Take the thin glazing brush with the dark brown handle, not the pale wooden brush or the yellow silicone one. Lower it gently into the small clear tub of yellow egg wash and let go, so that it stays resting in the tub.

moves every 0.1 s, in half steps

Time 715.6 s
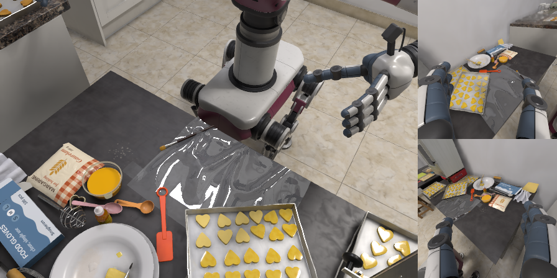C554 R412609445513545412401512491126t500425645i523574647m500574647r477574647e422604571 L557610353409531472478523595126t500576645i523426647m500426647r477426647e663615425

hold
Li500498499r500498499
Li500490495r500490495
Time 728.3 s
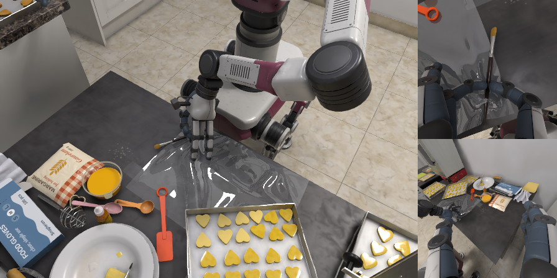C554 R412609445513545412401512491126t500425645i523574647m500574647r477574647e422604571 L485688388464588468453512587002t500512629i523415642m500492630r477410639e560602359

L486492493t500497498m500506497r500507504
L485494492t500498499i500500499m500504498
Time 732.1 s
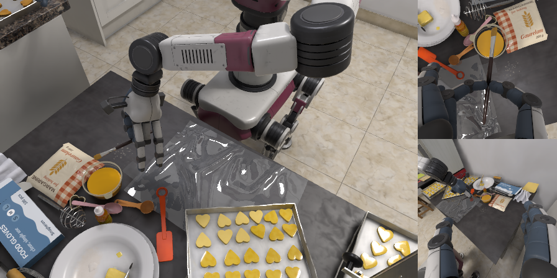C554 R412609445513545412401512491126t500425645i523574647m500574647r477574647e422604571 L456659364470592474444506583002t500512629i523412640m500492631r477412640e548585363

hold
L500500500
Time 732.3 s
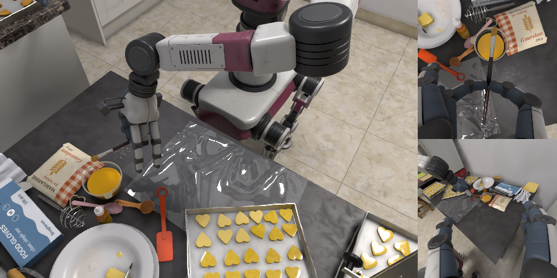C554 R412609445513545412401512491126t500425645i523574647m500574647r477574647e422604571 L454658363470592474444505582002t500512629i523412640m500492631r477412640e547585363

hold
hold
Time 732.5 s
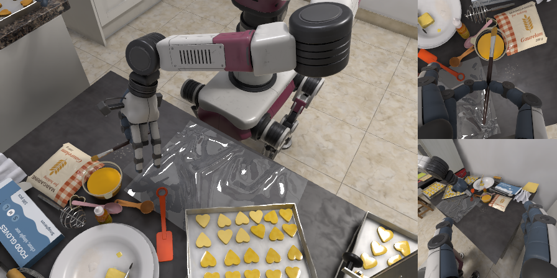C554 R412609445513545412401512491126t500425645i523574647m500574647r477574647e422604571 L454658363470592474444505582002t500512629i523412640m500492631r477412640e547585363

L497506497505502493500
L495510491508504485500
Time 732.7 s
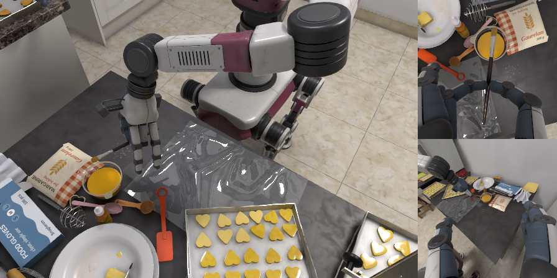C554 R412609445513545412401512491126t500425645i523574647m500574647r477574647e422604571 L454659363472593475444505583002t500512629i523412640m500492631r477412640e546585363

L491514487510506478500
L489518483514506473500
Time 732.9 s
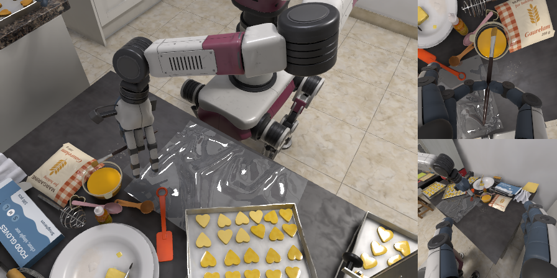C554 R412609445513545412401512491126t500425645i523574647m500574647r477574647e422604571 L454660361479595479446506584002t500512629i523412640m500492631r477412640e543586365

L487520485515508471500
L486520486515508471500
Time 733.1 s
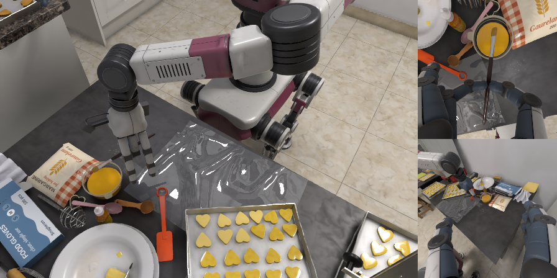C554 R412609445513545412401512491126t500425645i523574647m500574647r477574647e422604571 L452663359491599487450507587002t500512629i523412640m500492631r477412640e537589368

L487522485515508471500
L486526486513506476500t500497498i500501501m500505497r500501501
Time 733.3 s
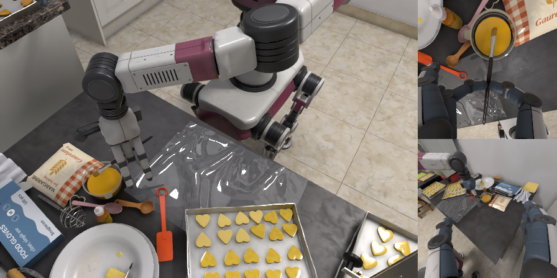C554 R412609445513545412401512491126t500425645i523574647m500574647r477574647e422604571 L451665358501600493454507588002t500512629i523412640m500492631r477412640e529592373

L483534486509504482500t500498499m500504498
L481538487504502489500t500497499m500505498
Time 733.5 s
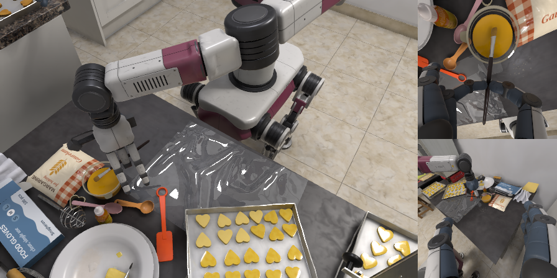C554 R412609445513545412401512491126t500425645i523574647m500574647r477574647e422604571 L449669357507600496455506589002t500512629i523413641m500492631r477413640e522596380

L484532490500500494500t500496498i500503501m500506497r500503501
L489522493i500503502r500505502
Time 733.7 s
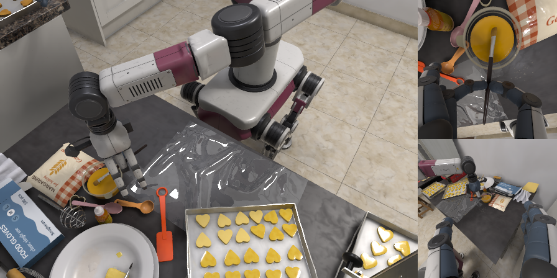C554 R412609445513545412401512491126t500425645i523574647m500574647r477574647e422604571 L448672356509600497455506589002t500512629i523414641m500492631r477414641e516600386

L492516494497500503500i500504502r500505503
L492516494497500505500t500497499i500502501m500504498r500501501
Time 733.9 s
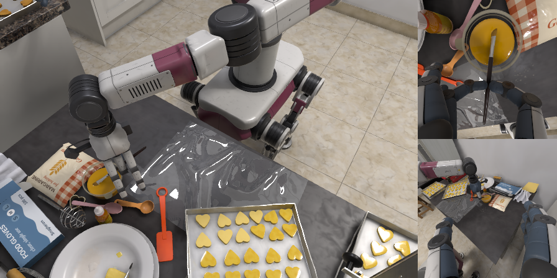C554 R412609445513545412401512491126t500425645i523574647m500574647r477574647e422604571 L447674356507600496455507589002t500512629i523416642m500492631r477417643e514602389

L493516495i500499499r500498499
L493514495495500504500i500497498r500496498
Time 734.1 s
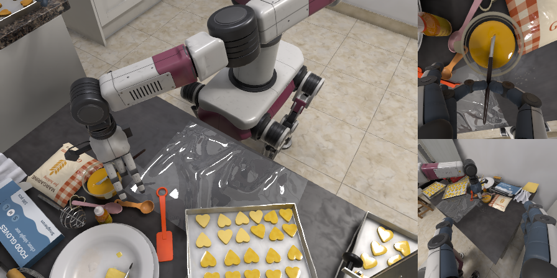C554 R412609445513545412401512491126t500425645i523574647m500574647r477574647e422604571 L446675355507600496455507589002t500512629i523417642m500492631r477417643e514603389

L495506497497500503500i500496498r500496498
hold
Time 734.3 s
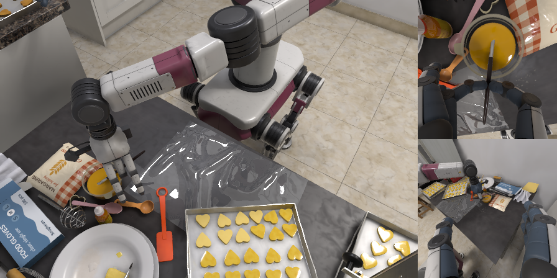C554 R412609445513545412401512491126t500425645i523574647m500574647r477574647e422604571 L446676355505600495455507589002t500512630i523414641m500492631r477414641e514603389

hold
hold
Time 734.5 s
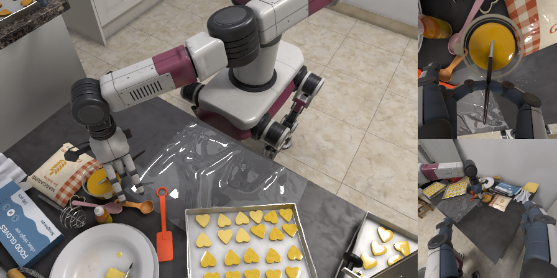C554 R412609445513545412401512491126t500425645i523574647m500574647r477574647e422604571 L446676355505600495455507589002t500512630i523413640m500492631r477413641e514603389

hold
hold
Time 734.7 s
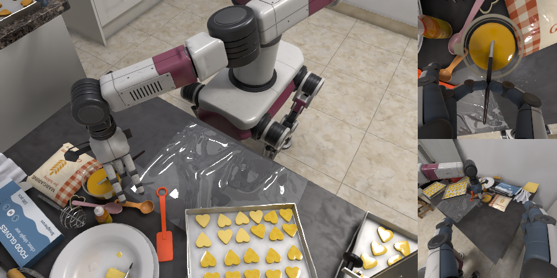C554 R412609445513545412401512491126t500425645i523574647m500574647r477574647e422604571 L446676355505600495455507589002t500512630i523413640m500492631r477413641e514603389

hold
Lt500498498i500499499r500499499
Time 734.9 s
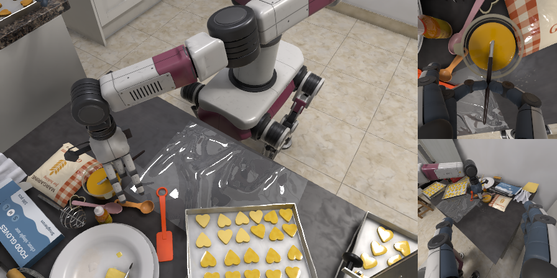C554 R412609445513545412401512491126t500425645i523574647m500574647r477574647e422604571 L446676355505600495455507589002t500512630i523413640m500492631r477413641e514603389

Lt500499499m500502499
Lt500501500i500500501m500499500r500500501
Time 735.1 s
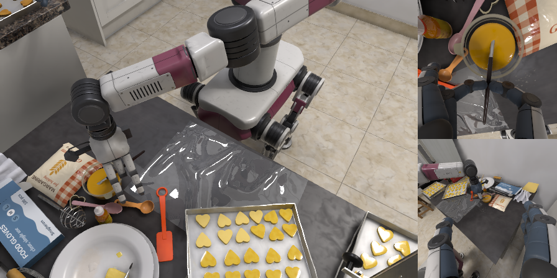C554 R412609445513545412401512491126t500425645i523574647m500574647r477574647e422604571 L446676355505600495455507589002t500512629i523412640m500492631r477412640e514603389

Lt500502500i500500501m500498500r500500501
Lt500503500i500501501m500497500r500501501
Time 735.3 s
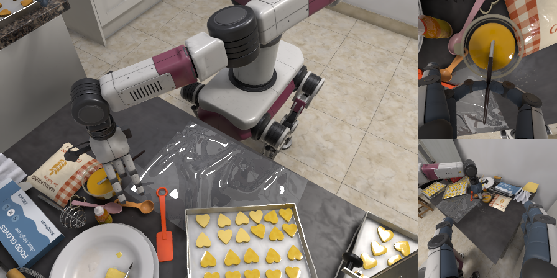C554 R412609445513545412401512491126t500425645i523574647m500574647r477574647e422604571 L446676355505600495455507589004t500513629i523411640m500491631r477411640e514603389

Lt500509500i500496497m500490500r500496497
Lt500516500i500492494m500482500r500495496
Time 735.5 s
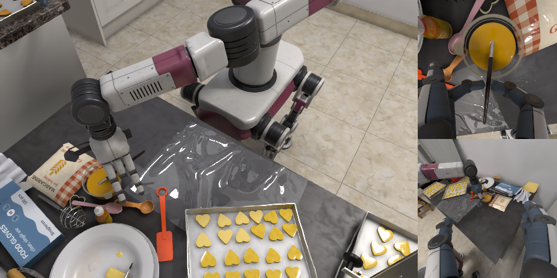C554 R412609445513545412401512491126t500425645i523574647m500574647r477574647e422604571 L446676355505600495455507589013t500517629i523412641m500486631r477413641e514603389

Lt500521503i500489492m500476504r500487490
Lt500520509m500479510r500486489
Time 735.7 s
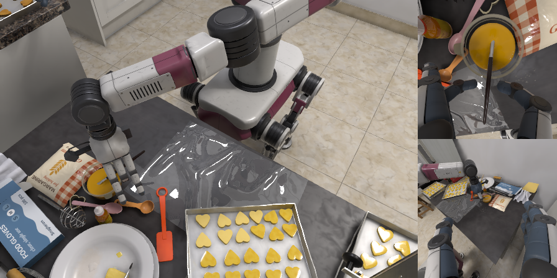C554 R412609445513545412401512491126t500425645i523574647m500574647r477574647e422604571 L446676355505600495455507589040t500529631i523406637m500472634r477409638e514603389

Lt500517511m500486509
Li500496497m500491507
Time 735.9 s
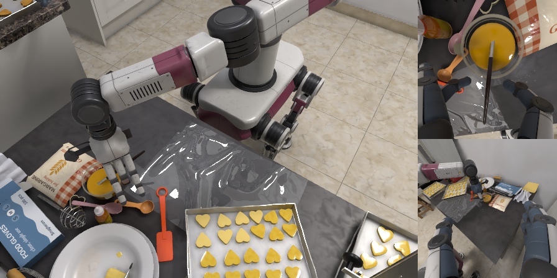C554 R412609445513545412401512491126t500425645i523574647m500574647r477574647e422604571 L446676355505600495455507589059t500539638i523403634m500462640r477403634e514603389

Li500496496r500494495
Li500496496r500497498
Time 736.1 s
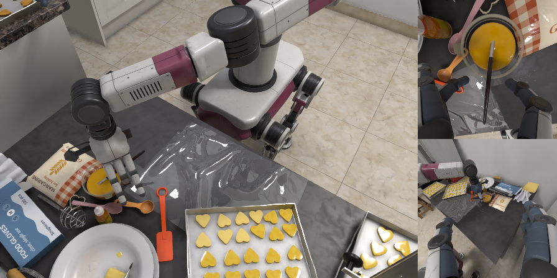C554 R412609445513545412401512491126t500425645i523574647m500574647r477574647e422604571 L446676355505600495455507589065t500542641i523402633m500460642r477401633e514603389

Lt500501501i500496496r500496496
hold
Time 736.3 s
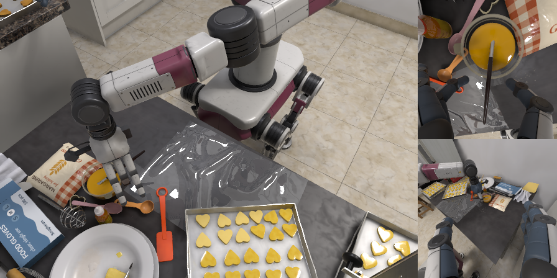C554 R412609445513545412401512491126t500425645i523574647m500574647r477574647e422604571 L446676355505600495455507589067t500544642i523399630m500459643r477399631e514603389

Lt500499499r500498498
hold
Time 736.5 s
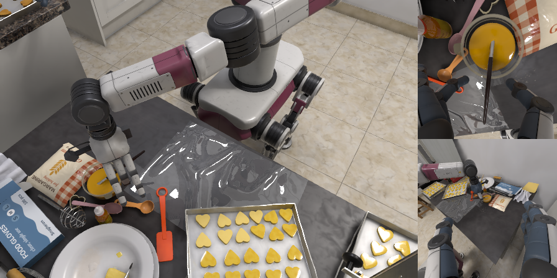C554 R412609445513545412401512491126t500425645i523574647m500574647r477574647e422604571 L446676355505600495455507589067t500543642i523398629m500459643r477398629e514603389

hold
hold
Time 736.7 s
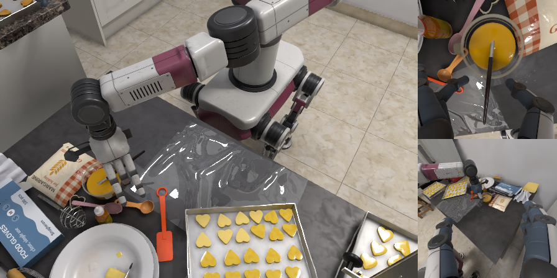C554 R412609445513545412401512491126t500425645i523574647m500574647r477574647e422604571 L446676355505600495455507589066t500542641i523398629m500459643r477397629e514603389

hold
hold
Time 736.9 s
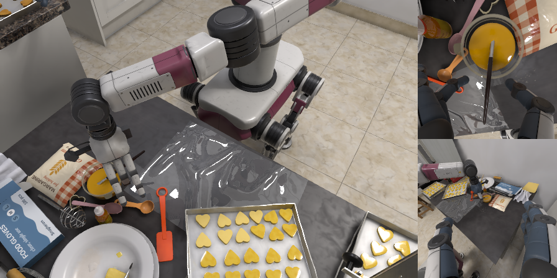C554 R412609445513545412401512491126t500425645i523574647m500574647r477574647e422604571 L446676355505600495455507589066t500542641i523398629m500459643r477397629e514603389

hold
hold
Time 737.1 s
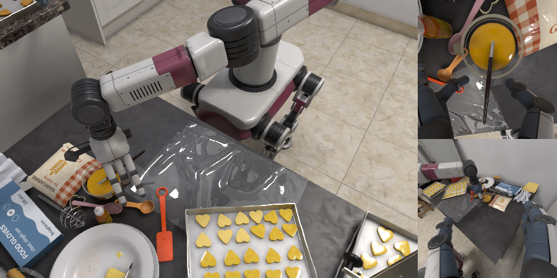C554 R412609445513545412401512491126t500425645i523574647m500574647r477574647e422604571 L446676355505600495455507589066t500542641i523398629m500459643r477397629e514603389

L500488500
L500470500
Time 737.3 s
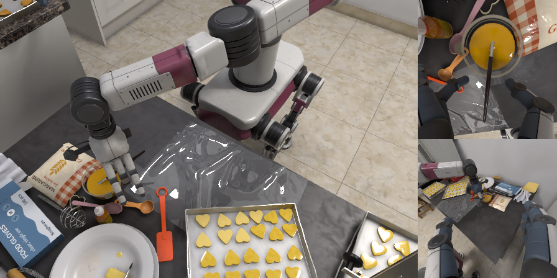C554 R412609445513545412401512491126t500425645i523574647m500574647r477574647e422604571 L446674355505600494455507589066t500542641i523398629m500459643r477397629e514603389

L501454502
L504448505500500503500
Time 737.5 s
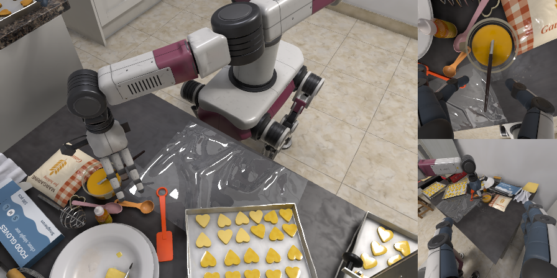C554 R412609445513545412401512491126t500425645i523574647m500574647r477574647e422604571 L446671355505600494455507589066t500542641i523398629m500459643r477397629e516600387

L512446508497500508500
L524446516493500514500
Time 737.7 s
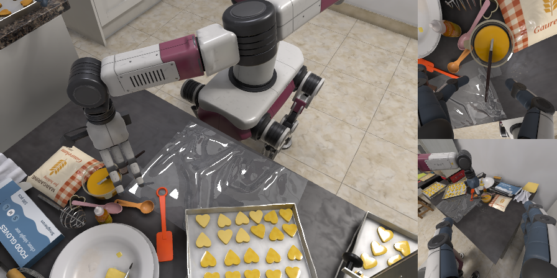C554 R412609445513545412401512491126t500425645i523574647m500574647r477574647e422604571 L447664356501600492455508589066t500542641i523398629m500459643r477397629e521595381

L535442523491500518500
L546438529490500525500
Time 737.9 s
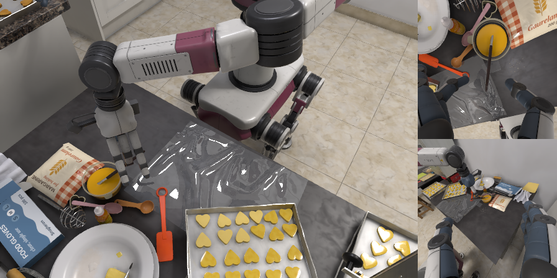C554 R412609445513545412401512491126t500425645i523574647m500574647r477574647e422604571 L450659358496599489454508589066t500542641i523398629m500459643r477397629e530588373

L554438536486500530500
L559438539485500531500
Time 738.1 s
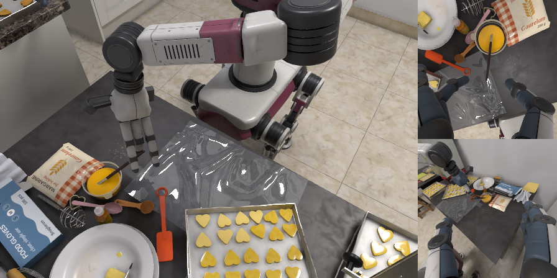C554 R412609445514545412401512491126t500425645i523574647m500574647r477574647e422604571 L457650363482597482453508588066t500542641i523398629m500459643r477397629e542582366

L555442537486500530500
L543454529491500523500
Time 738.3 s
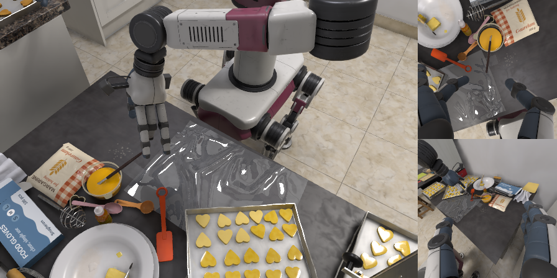C554 R412609445514545412401512491126t500425645i523574647m500574647r477574647e422604571 L462644366472593477453507588066t500542641i523398629m500459643r477397629e552576362

L528470518495500515500
L512486508
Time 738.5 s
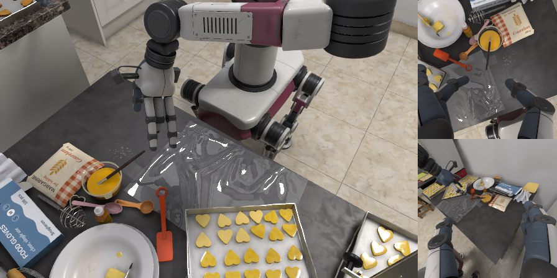C554 R412609445513545412401512491126t500425645i523574647m500574647r477574647e422604571 L465642368468591475452507588066t500542641i523398629m500459643r477397629e558574361

L503496503
hold
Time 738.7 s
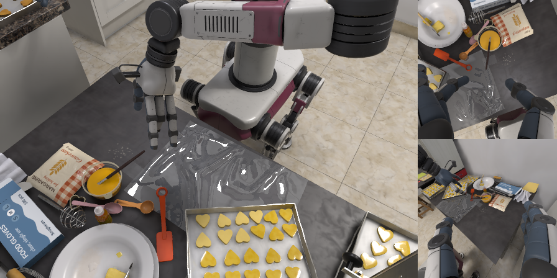C554 R412609445513545412401512491126t500425645i523574647m500574647r477574647e422604571 L465641368468591475452507588066t500542641i523398629m500459643r477397629e559573361

L500500500
hold
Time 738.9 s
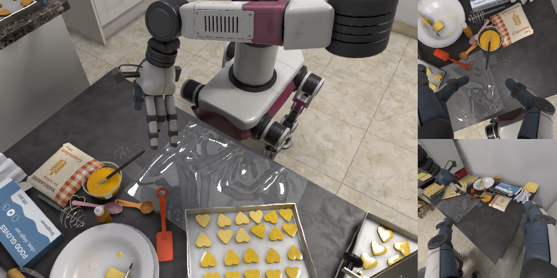C554 R412609445513545412401512491126t500425645i523574647m500574647r477574647e422604571 L465641368468592476452507588066t500542641i523398629m500459643r477397629e558573361

hold
hold
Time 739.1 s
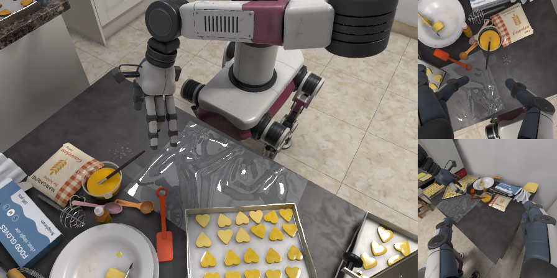C554 R412609445513545412401512491126t500425645i523574647m500574647r477574647e422604571 L465641368468592476452507588066t500542641i523398629m500459643r477397629e558573361

hold
hold
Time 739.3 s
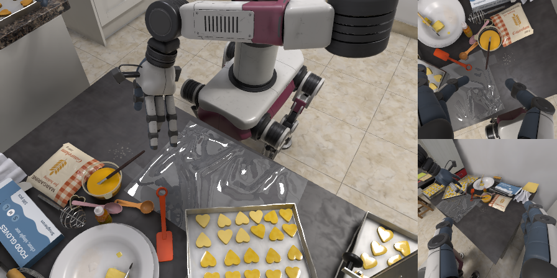C554 R412609445513545412401512491126t500425645i523574647m500574647r477574647e422604571 L465641368468592476452507588066t500542641i523398629m500459643r477397629e558573361

hold
hold
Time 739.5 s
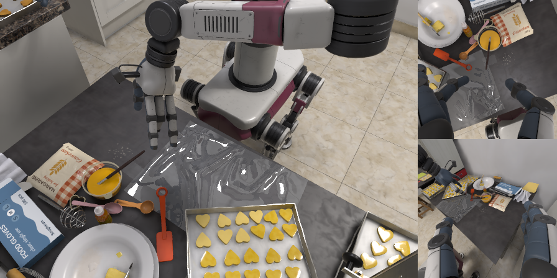C554 R412609445513545412401512491126t500425645i523574647m500574647r477574647e422604571 L465641368468592476452507588066t500542641i523398629m500459643r477397629e558573361

hold
hold
